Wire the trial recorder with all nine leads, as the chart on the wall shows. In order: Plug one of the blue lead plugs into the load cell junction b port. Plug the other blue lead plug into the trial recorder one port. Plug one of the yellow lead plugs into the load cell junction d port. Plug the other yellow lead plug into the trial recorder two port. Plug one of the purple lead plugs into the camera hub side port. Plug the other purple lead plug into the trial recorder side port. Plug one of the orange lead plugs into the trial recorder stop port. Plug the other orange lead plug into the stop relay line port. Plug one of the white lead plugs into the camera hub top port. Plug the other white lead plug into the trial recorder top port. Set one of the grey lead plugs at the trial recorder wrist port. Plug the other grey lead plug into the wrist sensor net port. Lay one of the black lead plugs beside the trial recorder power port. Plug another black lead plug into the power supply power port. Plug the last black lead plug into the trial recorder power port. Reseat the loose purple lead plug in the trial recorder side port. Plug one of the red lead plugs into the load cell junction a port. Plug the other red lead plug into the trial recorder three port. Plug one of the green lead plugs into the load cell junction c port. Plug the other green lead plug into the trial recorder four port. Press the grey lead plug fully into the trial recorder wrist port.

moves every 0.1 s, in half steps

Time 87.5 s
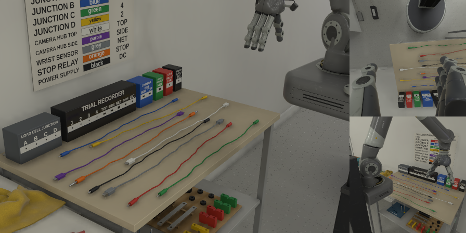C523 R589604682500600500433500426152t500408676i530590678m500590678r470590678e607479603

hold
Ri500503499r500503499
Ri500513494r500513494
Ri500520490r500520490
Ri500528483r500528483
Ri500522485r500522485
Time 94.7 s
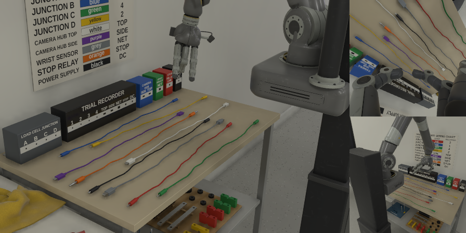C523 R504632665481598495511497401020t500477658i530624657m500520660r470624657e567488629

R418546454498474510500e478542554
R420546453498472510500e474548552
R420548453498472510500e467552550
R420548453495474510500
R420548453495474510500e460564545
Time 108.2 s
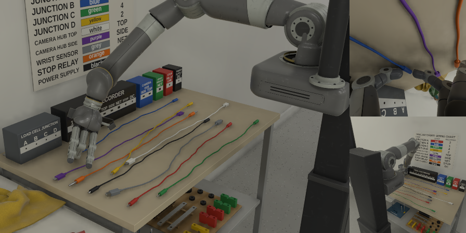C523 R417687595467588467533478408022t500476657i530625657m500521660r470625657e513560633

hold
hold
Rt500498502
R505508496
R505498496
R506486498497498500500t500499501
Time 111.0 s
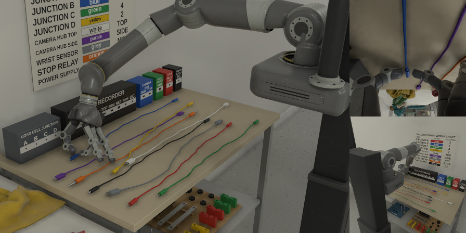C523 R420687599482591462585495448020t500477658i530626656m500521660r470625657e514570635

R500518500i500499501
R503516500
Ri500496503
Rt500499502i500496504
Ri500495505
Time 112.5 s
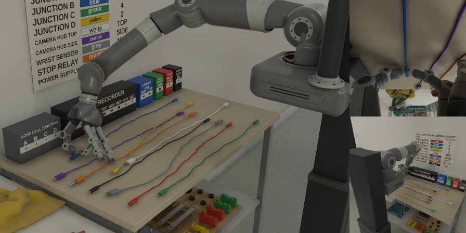C523 R420684599482591462585495448022t500476660i530620661m500521660r470625657e514568635

R507464508t500501499i500500501
R507478508t500502498i500504497
R504490505i500505496
hold
Ri500501499
Ri500501499
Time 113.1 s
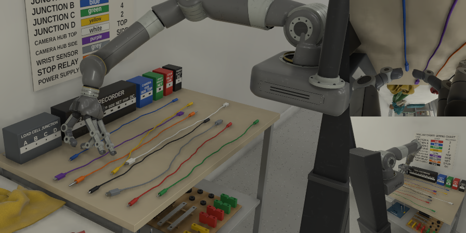C523 R421680600482591462585495448020t500477658i530623658m500521660r470625657e516563638

hold
Ri500502498
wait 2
R494508490499500498500t500499499m500501500
R489518481497502497500i500503497
R488532476497504497500
R491538481497502497500
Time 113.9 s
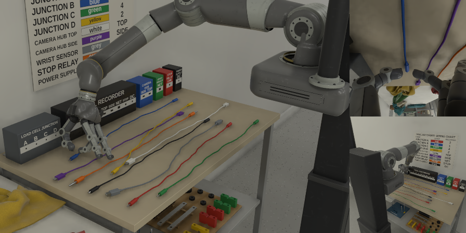C523 R419684597483590461584493447022t500476658i530623659m500521660r470625657e514568635

R495532491
R497522497
R502514499t500499501
Rt500502502i500502498m500496500
Rt500503502m500495500
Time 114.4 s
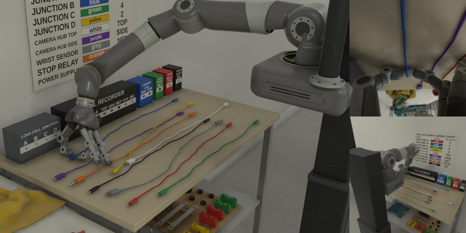C523 R418688596483590460584492447020t500478656i530624658m500521660r470625657e512572632

Ri500501499
Rt500502502m500495500
Rt500502502m500495500
Rt500502502m500495500
Rt500497502m500495500
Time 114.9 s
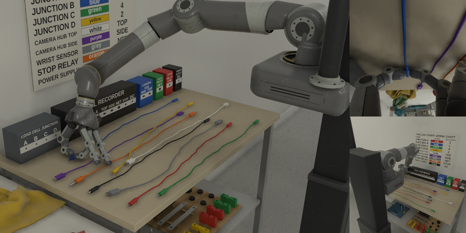C523 R418688596483590461584492446009t500482656i530624658m500514660r470625657e512572632

Rm500495500
Rt500500501m500497498r500499501
Rt500505499i500498502m500492495r500494505
Rt500508497i500494505m500488492r500493506
R503510497t500508497i500490508m500487492r500493506
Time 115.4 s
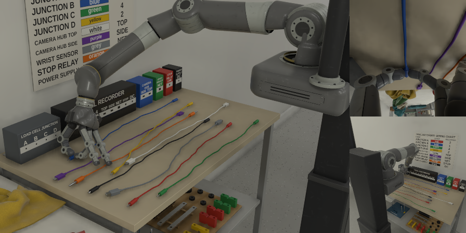C523 R418688595483590460584492447005t500482656i530623658m500510659r470620660e512572632

Rr500492506
Rt500508497i500492506r500492506
Ri500492506r500492506
Rr500492505
Rr500492505
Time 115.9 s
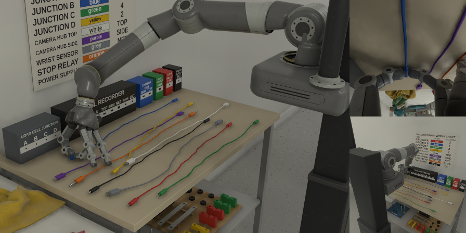C523 R419688595484590460584491447005t500482656i530620661m500511659r470609669e512572632

Ri500492506r500493504
R502508499r500493504
R502506499
R500502500
R500494500t500508497i500492506r500497501
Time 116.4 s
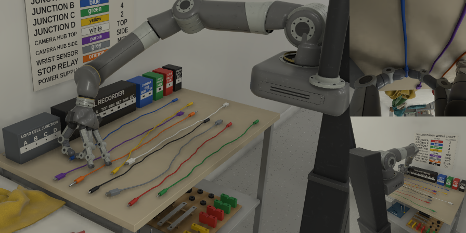C523 R419688595484590460584491447005t500482656i530619661m500511659r470600674e512572632

R498484501
R498474501t500509496i500492506m500486492r500497501
R500472500t500507497i500492505m500488494r500496501
R500476500t500505498i500492505m500492496
R502484499t500504499i500492505m500493497r500498501
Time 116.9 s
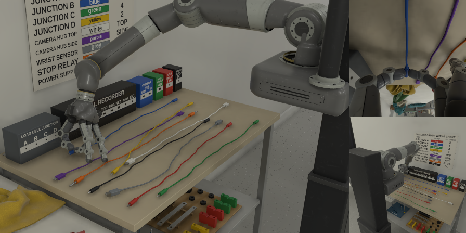C523 R419682595483590460584492446004t500483657i530607670m500510660r470594676e513567634

R500490500i500492505
Ri500492504
Ri500495502
hold
Ri500497501
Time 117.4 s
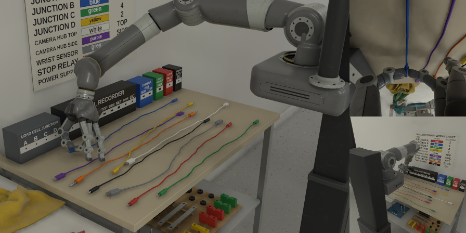C523 R419681595483590460584492447004t500483658i530597675m500510660r470594677e513566634

hold
R502492499
R503484497
R508498488500496500500
R516522478500490500500
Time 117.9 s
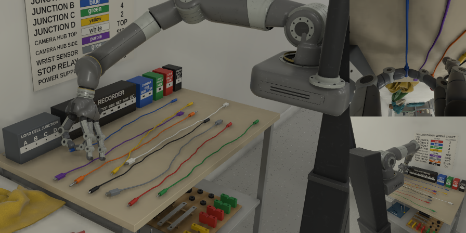C523 R420680593484590460585492448004t500483658i530595676m500510660r470594677e513564634

R514538480500492500500
R506542489500496500500
R505536496t500506497m500492495
R505538496m500490495r500501500
R505536496t500507496m500489494
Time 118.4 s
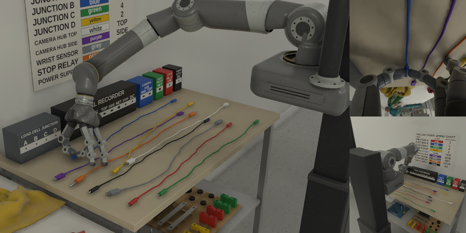C523 R421685592489590458586487451004t500483658i530597675m500510660r470595676e512571631

Rt500508496
Rt500505497i500504499m500493495r500506497
Rt500499499i500517491m500503498r500516491
Rt500494500i500523486m500510499r500524485
Rt500493501i500520486m500512500r500521486
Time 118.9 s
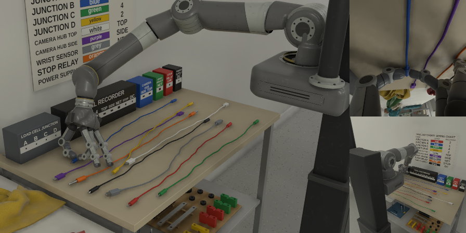C523 R421687591490590458586487451008t500482658i530614665m500513659r470610669e511572631

Rt500494500i500514489m500509501r500514489
Rt500494502i500509492r500507493
Rt500494502i500504496
Rt500494503i500499501r500503497
Rt500493504i500497503r500503497
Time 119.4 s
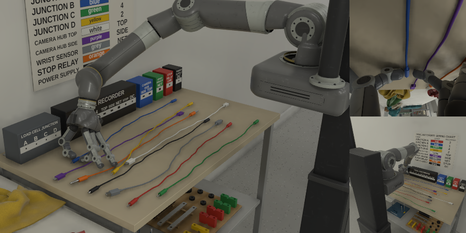C523 R421688591486590460587492451020t500479655i530628654m500522660r470619662e512571632

Rr500503497
Rt500493505i500497503r500503497
Ri500497503r500506494
Rt500493505i500497503
R498498504i500497503
R498486504t500496503i500498502
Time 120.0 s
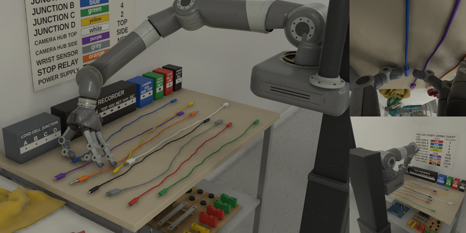C523 R422687591485590460587492451025t500474659i530624657m500522660r470619662e513570633

R504466510t500502500m500497499r500505495
R510450518500500503500t500507496i500497503m500493497r500502498
R512462524501498504500t500510495i500493506m500489495r500498502
R511486522503498503500t500502499i500501499m500501501r500505496
R506500513m500505503r500505496
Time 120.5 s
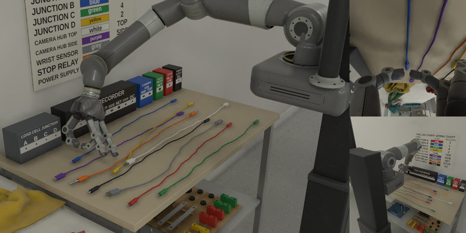C523 R424679596483590461587495452013t500480656i530621660m500516658r470619662e516562638

Rt500497502r500505495
Rr500504496
Ri500501499r500504496
Rr500503497
Rr500503497
hold
Rr500503497
Rr500503497
Rr500503497
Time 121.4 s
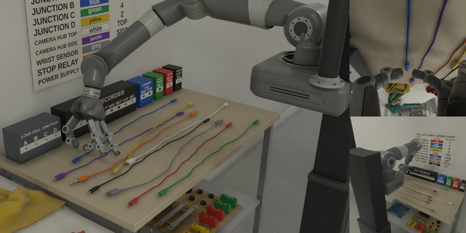C523 R424679596484590461587495452020t500477658i530625657m500520660r470617664e516562638

Rr500503497
R499510496r500504496
R496524490
R497538487r500506495
R496542490
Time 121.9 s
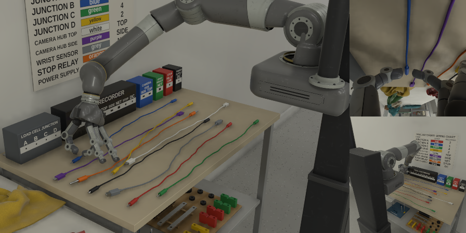C523 R423684594484590461587495452020t500477658i530625657m500520660r470616665e515565636

R499534496
R499522498r500505496
R502518499r500505496
R504516499i500497503r500505496
Ri500496504r500504496
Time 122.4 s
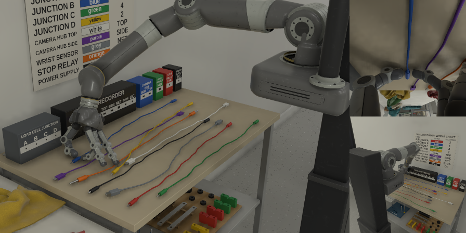C523 R422688594484591460587494452019t500478656i530628654m500520660r470622659e514569635

Ri500495505r500503497
Rt500498502i500494505
Ri500494505
Rt500498503
Ri500493506
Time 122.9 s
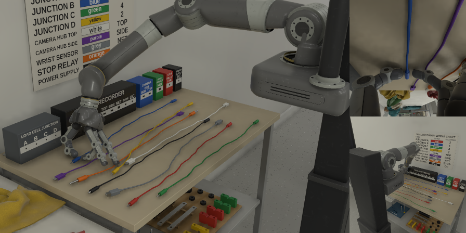C523 R423688594484591461587494452020t500477657i530627654m500520660r470624657e514569634

R503514500
R503508500i500492507
R503498500t500499503
R504480502t500499503i500492507
R504462505500498503500i500493506
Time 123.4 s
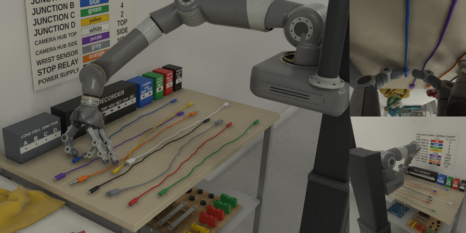C523 R423685594484591461587494452021t500476660i530621660m500520660r470624657e514567635

R507462508t500501499i500498502
R509476508t500501498i500504497
R505490506501500502500i500505496
hold
R500500500i500502498
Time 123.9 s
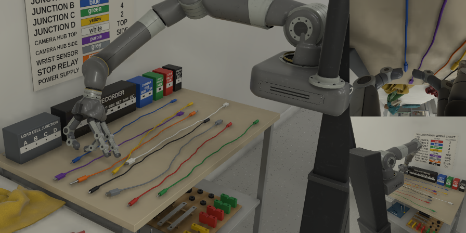C523 R425680595483591461588496452020t500477658i530624658m500520660r470624657e516561638

hold
hold
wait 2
R494508490499502498500t500499500m500501500
R487516479496506495500
R485530476496506495500
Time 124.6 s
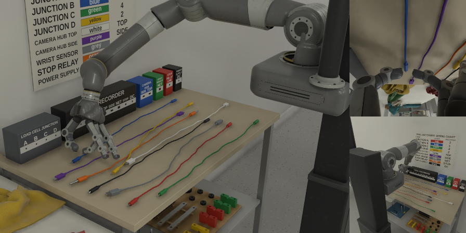C523 R423682593484590460587494450021t500477658i530625657m500521660r470624657e515564636

R487538482497504497500
R494534490
R497522497500502500500
R502514499t500504501m500496500
Rm500495500
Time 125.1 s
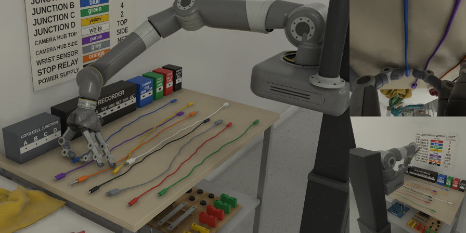C523 R421688591484590460585492449019t500478656i530626656m500521660r470624657e512570632

Rm500495500
Rt500502502m500495500
Rt500502502m500495500
Rm500495500
Rt500502502m500495500
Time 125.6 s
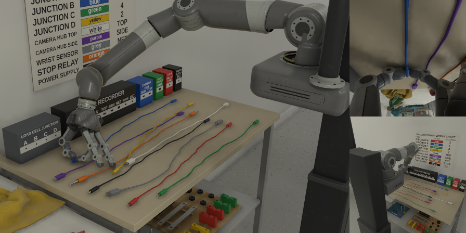C523 R421688591484590460585492448008t500482656i530626655m500513660r470624657e512570632

Rt500498501m500499499
Rt500502500i500496504m500494497r500498502
Ri500493506r500493506
hold
Ri500493506r500494505
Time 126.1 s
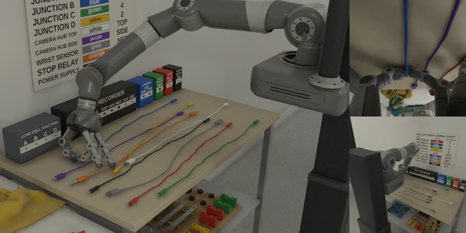C523 R421688591485590460585492449005t500483656i530625657m500511660r470619661e512570632

Rt500503500i500493506m500494497r500494504
R502510499i500493506m500493496r500495504
Rt500504499m500492496r500494504
Ri500493506r500494504
Rt500505499m500491495
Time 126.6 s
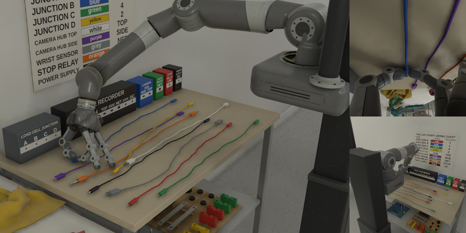C523 R421688591485590460585491449005t500483656i530624657m500511660r470611668e512570632

R503506500t500505498i500493506m500490494r500494503
R503502500t500506498m500489494r500494503
R502494499i500492506m500488493r500494503
R500484500t500507497i500492506m500487493r500495503
R498476501t500508496i500492506r500495503
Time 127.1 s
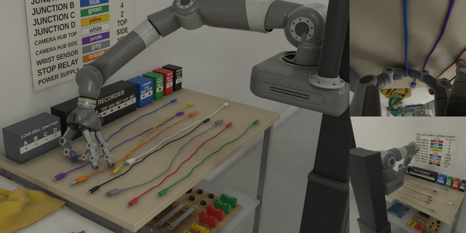C523 R422687590485590459585491449005t500483657i530619662m500511660r470603672e513568633

R500472500t500507497i500492506m500489494r500495503
R500474500t500504498i500492505m500493496r500494503
R500482500i500492505
R500492500i500492505
Ri500492505
